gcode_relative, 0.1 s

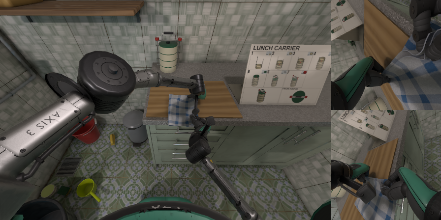R 464 -136 942, 90 33 -27, 22 -90 -36, 0, tips 14 38 125, 17 51 125, 7 45 63, -10 43 56, -22 42 51. L 614 -143 939, 63 39 -68, -21 92 33, 0, tips 14 -40 126, 17 -54 126, 6 -45 62, -10 -43 56, -22 -42 51. Base. Head 0 45. Camera 100 0 1389, 67 0 -74, 0 -100 0

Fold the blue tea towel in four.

T1 G91 G1 X-0.1 Y-0.5 Z0.0
